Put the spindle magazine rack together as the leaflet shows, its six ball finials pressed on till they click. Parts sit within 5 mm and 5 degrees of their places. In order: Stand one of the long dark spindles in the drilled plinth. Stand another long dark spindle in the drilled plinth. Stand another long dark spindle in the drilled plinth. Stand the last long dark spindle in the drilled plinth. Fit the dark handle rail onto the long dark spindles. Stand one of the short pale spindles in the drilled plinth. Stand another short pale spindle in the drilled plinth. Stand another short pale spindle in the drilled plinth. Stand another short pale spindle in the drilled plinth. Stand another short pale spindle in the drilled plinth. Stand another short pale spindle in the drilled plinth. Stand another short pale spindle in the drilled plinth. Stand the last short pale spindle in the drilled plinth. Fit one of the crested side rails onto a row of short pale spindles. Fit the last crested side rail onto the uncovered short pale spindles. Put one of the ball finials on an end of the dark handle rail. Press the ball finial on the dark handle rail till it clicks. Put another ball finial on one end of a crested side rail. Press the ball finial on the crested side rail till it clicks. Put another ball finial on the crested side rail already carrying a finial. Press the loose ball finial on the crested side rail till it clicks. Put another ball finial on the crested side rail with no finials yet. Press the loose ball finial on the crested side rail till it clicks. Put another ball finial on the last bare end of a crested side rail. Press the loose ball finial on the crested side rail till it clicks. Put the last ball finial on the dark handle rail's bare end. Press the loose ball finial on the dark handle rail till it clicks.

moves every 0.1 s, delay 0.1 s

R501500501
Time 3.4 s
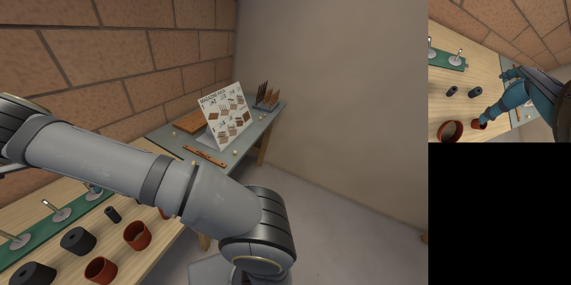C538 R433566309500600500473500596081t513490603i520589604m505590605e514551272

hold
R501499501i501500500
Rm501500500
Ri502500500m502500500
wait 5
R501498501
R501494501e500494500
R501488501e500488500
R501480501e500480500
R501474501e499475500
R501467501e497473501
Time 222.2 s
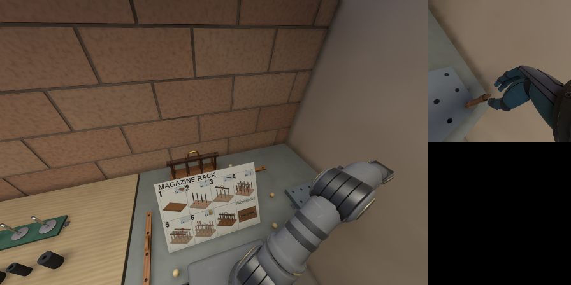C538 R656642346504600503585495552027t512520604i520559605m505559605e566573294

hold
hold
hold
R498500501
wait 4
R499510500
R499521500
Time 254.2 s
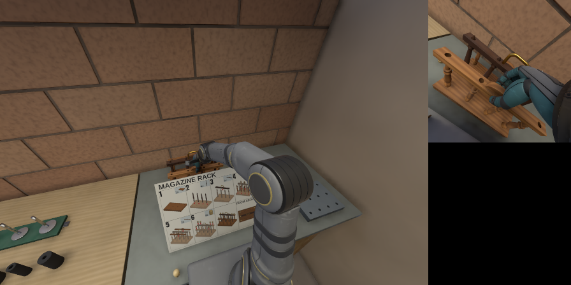C538 R477641372484598489472507596019t512525604i519557605m505556605e529559291

R500514500
R501514501
R501514501
R501514500
hold
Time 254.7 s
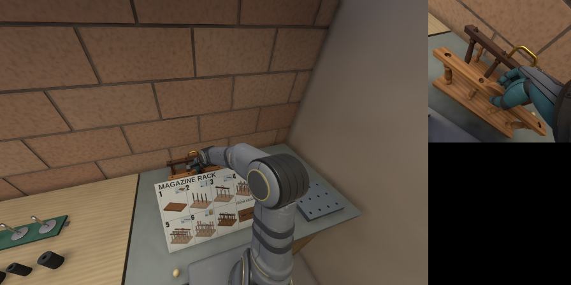C538 R477647372484598488472507596019t512525604i519557605m505556605e528560294

R501505500
hold
hold
Rt501511496i500495499m500494498
Rt500504499i500498500m500498500
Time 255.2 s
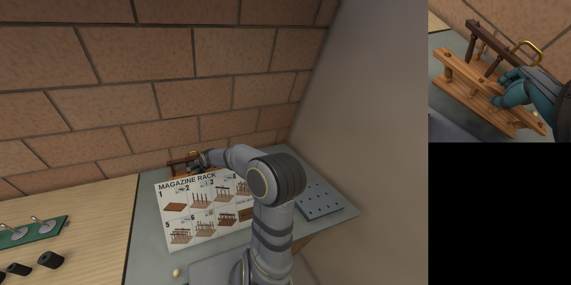C538 R477649372484598489472507596019t512525604i519556605m505556605e528560295

Rt500499500i500501500m500501500
Rt500499500i500501500m500501500
Rt500498500i500502500m500502500
Rt500498500i500503500m500503500
Rt500497500i500504500m500504500
Rt500495500m500502500
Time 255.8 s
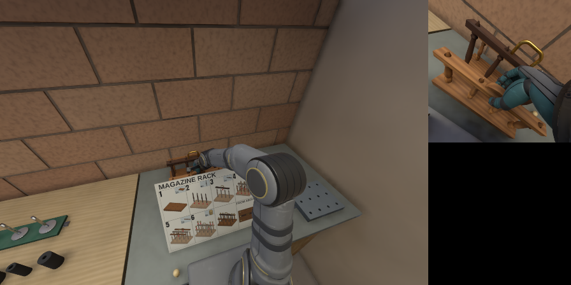C538 R477649372484598488472507596026t512521604i520560605m505560605e528560295

Ri500501500m500501500
Rt501497500m500501500
hold
hold
hold
R500488501i500501500e505498496
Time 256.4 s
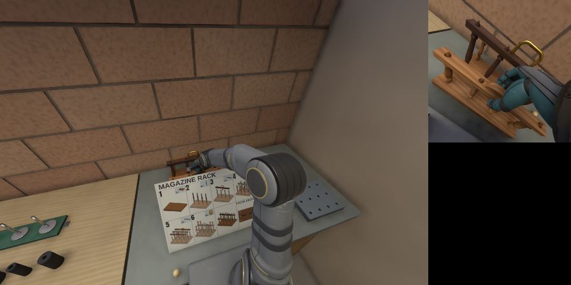C538 R477649372484598488472507596032t513517604i520561605m505562605e528560295

R500476500t500499500
R502461500500499500500
R505452498501498499500
R513443495501496499500
R522439490501495498500
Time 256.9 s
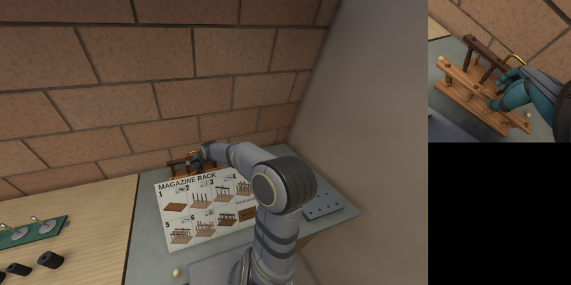C538 R478637371484598489471506596033t513516604i520562605m505562605e530558291

R533441484501494498500
R540446479501493498500
R548453475501492498500
R553459472502492498500
R558467470502491498500
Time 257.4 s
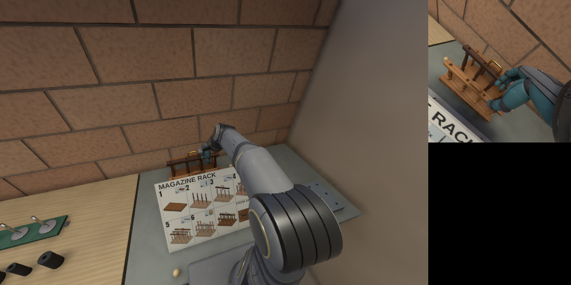C538 R492616364488599490463505593034t513516604i520562605m505562605e524555272

R561475468502491498500
R563486466502491498500
R564496465501491498500
R564509465501491498500
R563520466501492498500
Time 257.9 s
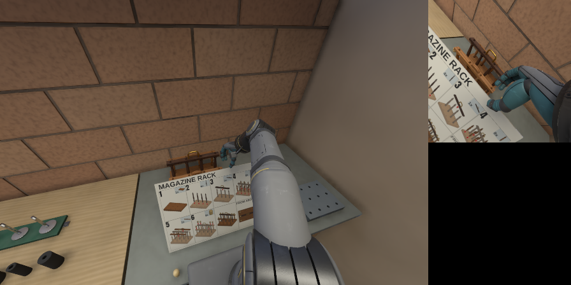C538 R516608351492599492452503588034t513516604i520562605m505562605e519557258

R560530467502492498500
R557536468502492498500
R554542470502491498500
R552546471502491497500
R549549473502491497500
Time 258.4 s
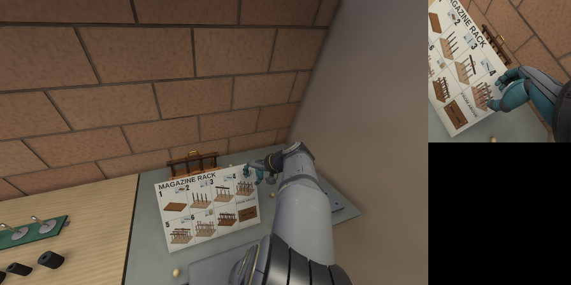C538 R541622338495600495442501581034t513516604i520562605m505562605e521557257

R547551474502492497500
R545553476502492498500
R544555477502492498500
R542557478502492498500
R539559479502493498500
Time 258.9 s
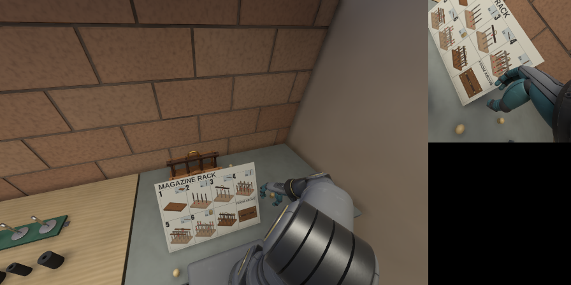C538 R559643328498600498433500574034t513516604i520562605m505562605e530555268

R534560482502494498500
R528560485501494498500
R519553490
R510543494e531513525
R504528498500499499500
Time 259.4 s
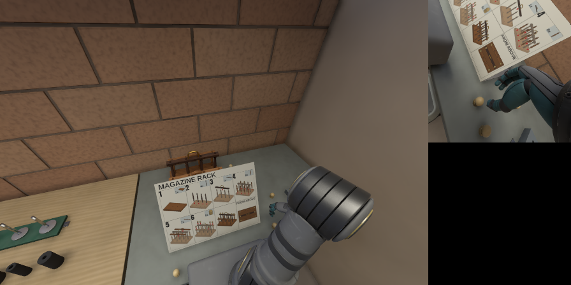C538 R569664322499600500428499569034t513516604i520562605m505562605e543558281

hold
hold
hold
hold
R500510500
R500520499
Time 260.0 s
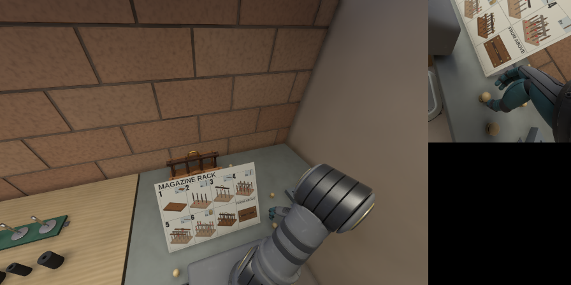C538 R569669322500600500428500569034t513516604i520562605m505562605e549560285

R500528499
R500529500t500502500i500498500m500497500
R500523500t500504500i500496500m500496500
R500515501
R500508500i500500501m500499500
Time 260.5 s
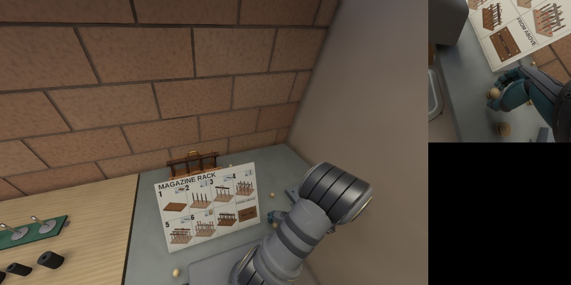C538 R569678321500600500428500569030t513518604i520561605m505560605e555564290

Rt500506499i500498500m500497499
Rt500499500i501500500m500499500
Rt500503499i500497499m500497499
Rt500499501i500498500m500499501
Rt500503501i500496501m500496501
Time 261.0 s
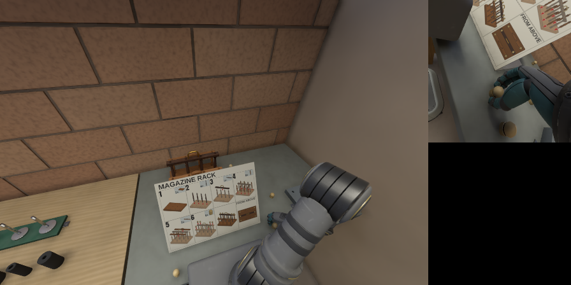C538 R569680321500600500428500569024t513521604i520558605m505557605e556565291

Ri500497501
Rt500504500i500495500m500495500
Rt500505500i500495500
Rt500504499i500497499m500498499
Rt500508498i499496499m500496498
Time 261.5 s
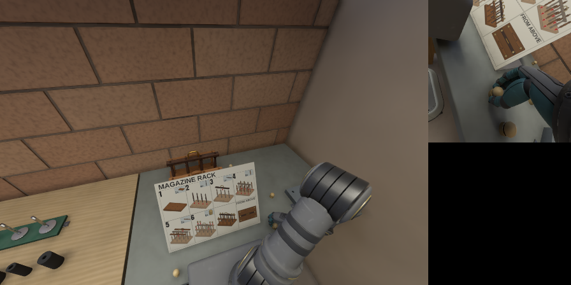C538 R569680321500600500428500569016t513524605i520553606m505553606e556565291

Rt501510497i499496498m500495498
Rt500506498i499498499m500497498
hold
hold
Rm500497499
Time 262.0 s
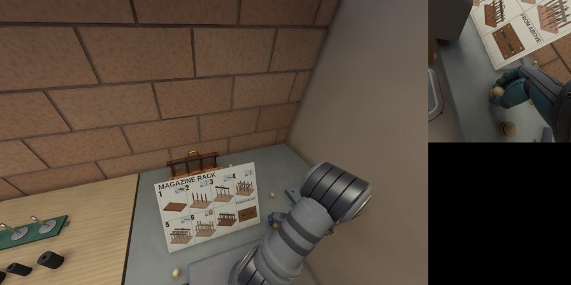C538 R569680321500600500428500569014t513525604i520552605m505553605e556565291

hold
hold
R499487501
R499474503
R497458511500501500500
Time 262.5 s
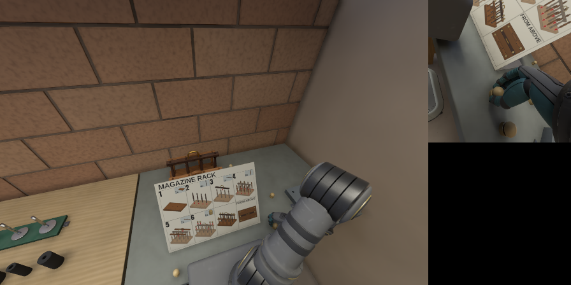C538 R569680321500600500428500569015t513525604i520552605m505553605e556564291

R495449521500503500500
R492445534500505500500
R489445544500506500500
R487448552500507500500
R486451556500508500500t500506498i500497499m500496499
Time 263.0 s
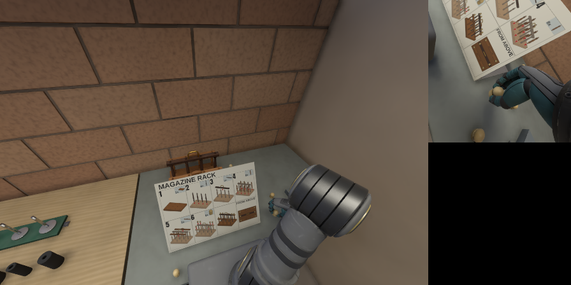C538 R568661330500600500431500572015t513525604i520552605m505553605e544558282

R484453559501509500500t500507498
R483454559501509501500t500508498i500496499m500495498
R479455559501510501500
R476456558500510501500
R470457556500510500500t501509498
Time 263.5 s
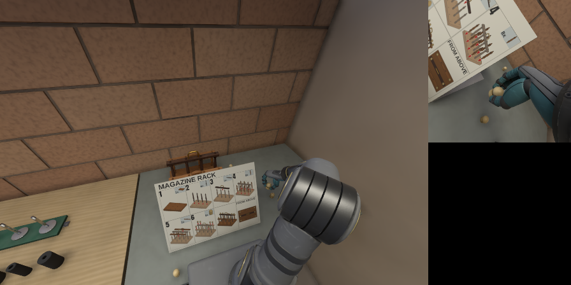C538 R562642352500600500439500579014t513525604i520552605m505552605e538556281

R465458554501510500500
R459460550501511500500
R453461547501511500500
R448464543501511500500t500507498i499497499m500496499
R444467540501510500500t500506498i499498499
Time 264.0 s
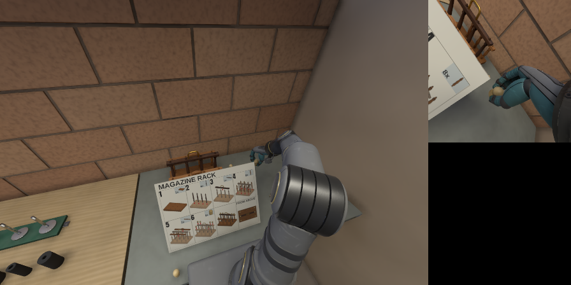C538 R546625375500600500452501588014t513526604i520552605m505552605e534557283

R440472538501510501500m500497499
R437478536500509501500
R434486533500509501500
R432494530500509500500
R432505527501508500500
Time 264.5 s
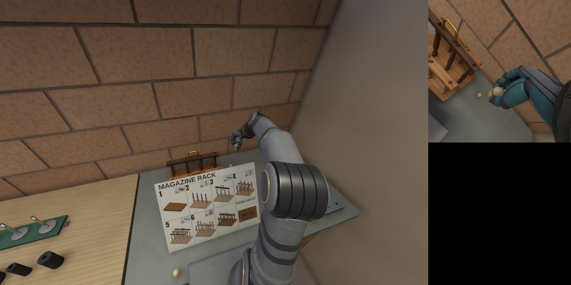C538 R525615388500600499463501593014t513525604i520552605m506553605e531558288

R436515524501507500500
R452524517501505501500
R470529510
R487525504
R496518502500501500500
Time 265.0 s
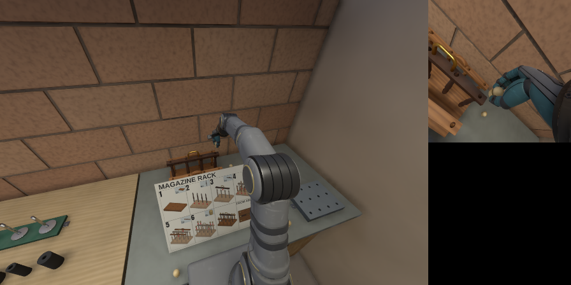C538 R502621396500600500471500596014t513525604i520552605m506553605e526561296

R499510501
hold
hold
R501501500
hold
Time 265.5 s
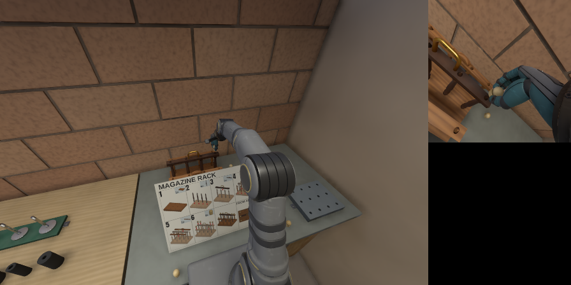C538 R501626397500600500472500596014t513525604i520552605m506553605e526562298

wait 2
R501506500
R501513499
R501518499
R501519499
R501514500
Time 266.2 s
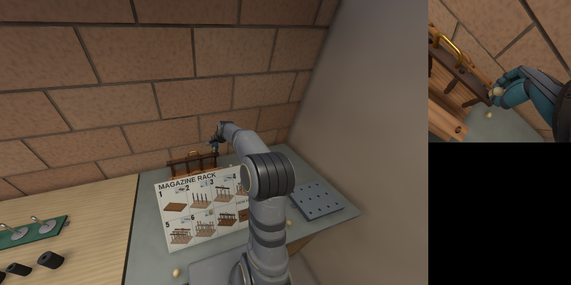C538 R501630397500600500472500596014t513525604i520552605m506553605e526562298

hold
hold
Rt501506499i500498500m499496498
Rt501507498m499495498
Rt501508498i500497499
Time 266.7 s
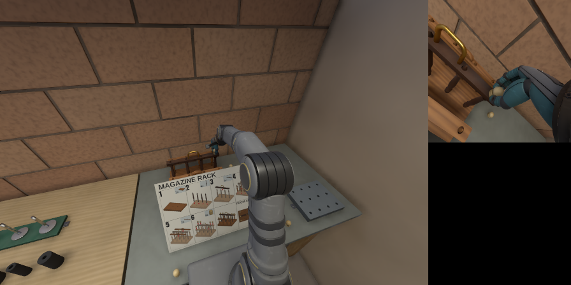C538 R501632397500600500472500596014t513525604i520552605m505552605e526562299

Rt500504499i500499499m500498499
Rt499500500i499500500m501500500
Rt500499500i500501500m501501500
Rt500498500i500502500m500502500
Rt500498500i500503500m500503500
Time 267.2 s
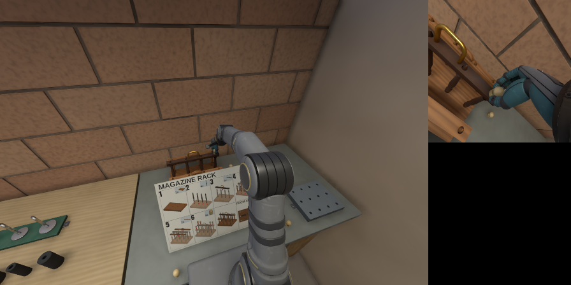C538 R501632397500600500472500596016t513524604i520553605m505553605e526562299

Rt500497500i500503500m500503500
Rt500495500i500506500m500506500
hold
hold
hold
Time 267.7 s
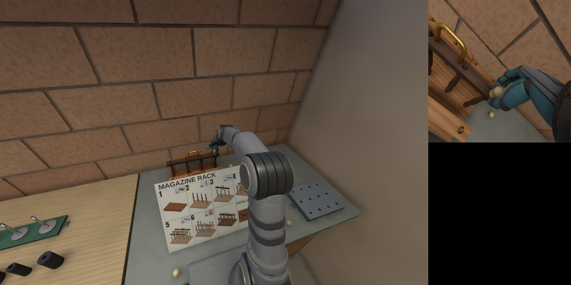C538 R501633396500600500472500596028t513519604i520559605m505560605e526562299

R501496501
R501490501
R501482502t500505500i500496500m500496500
R501477501t500504500
R501478501t500504500m500496500
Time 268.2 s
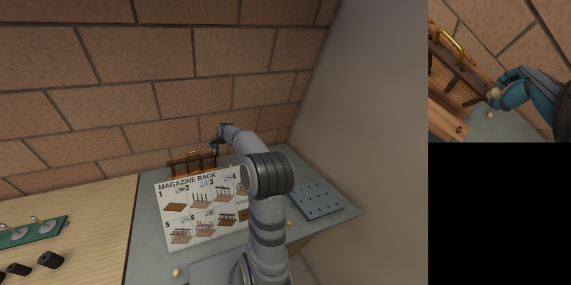C538 R502629397500600500472500596025t513521604i520558605m505559605e526562298

R501485500t500503500i500496500m500496500
Rt500503500m500496500
Rt500501500i500501500m500499500
Rt500508498i499497499m500497499
Rt500503500i500496500m500496500
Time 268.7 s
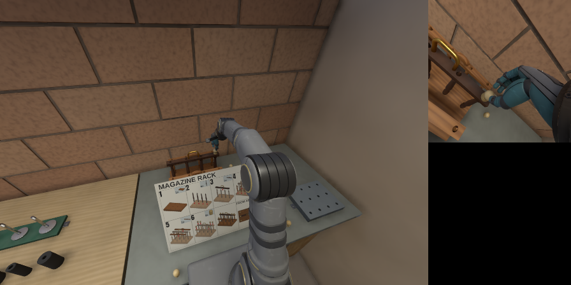C538 R502625397500600500472500596017t513525604i520555605m505554605e526561297

Ri500497501
Rt500501501i500498501m500496501
Ri500496500m500496500
Rt500503500i500495500
Rt500503499i500498499m500498499
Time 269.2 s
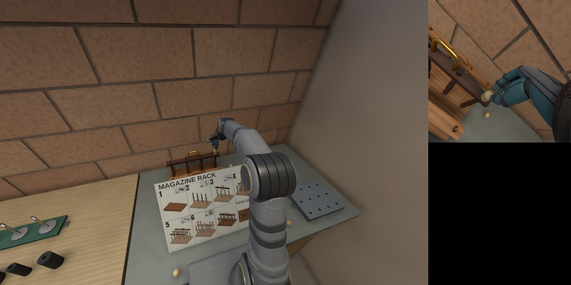C538 R502625397500600500472500596006t513529604i520549605m505547605e526561297

Rt501513495i499494497m500494497
Rt500501500i500499500m500501500
Rt500506498i499496499m500497499
Rt501512494i499492497m499494497
Rt502520490i498489495m499490495
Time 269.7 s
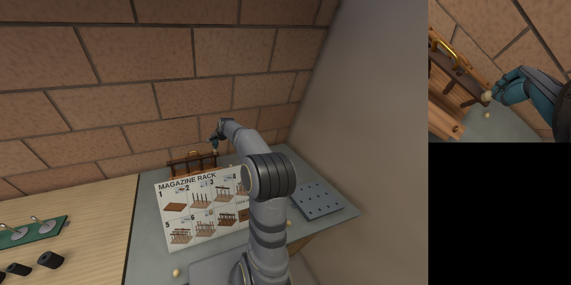C538 R502625397500600500472500596000t513536602i519545604m505545604e526561297

Rt502515493i498492496m499493496
Rt500492504i500503502m501505503
R500503501t500492503m501504502
R500508501t500495502i501501501m501503502
R500513501t500497501i500501500m500502501
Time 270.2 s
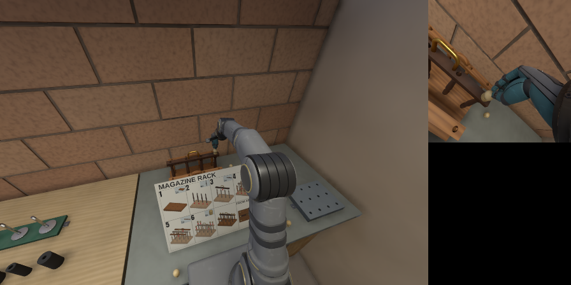C538 R502625397500600500472500596000t513534603i520546606m505545604e526561297

R500516500
R501516499i500501500
Rt500498501
R500515501499500500500m501502501
Rt500502500i500497499m500499500
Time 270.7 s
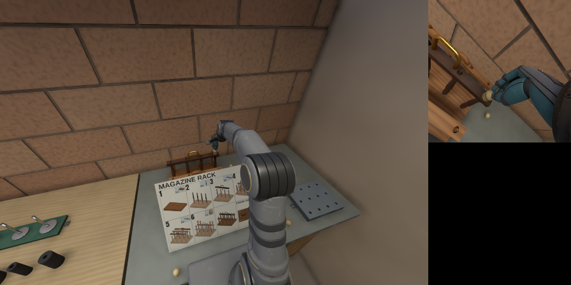C537 R502623399500600501471499596000t513534603i520547605m505546604e526558300

Rt501509497i499494498m500496499
Rt502515494i498491497m499493497
R500513501t502514494i498493497
R500503501t501506497i499499498m500498498
R503490500t500491501i500508500m501512502
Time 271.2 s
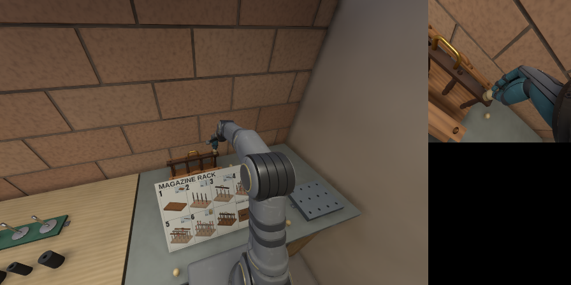C537 R502623399500600501471499596000t512537602i520548605m505543603e526558301

R514476498t500481502i501514500m501519503
R529464495t500480503i500515501m500519503
R546468488i500509500m500510501
R559481484t500494500
R565499479
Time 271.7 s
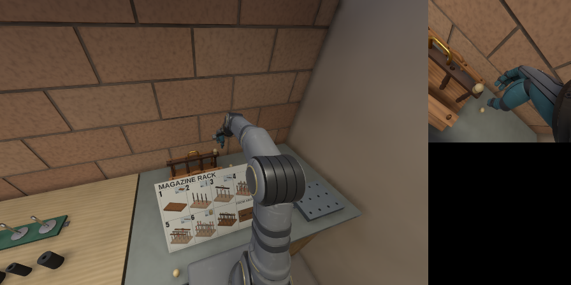C538 R511618395500600500472500596032t513517605i520562605m505562606e528560294

R567514475
R565524472
R563531471
R560535471
R559538470
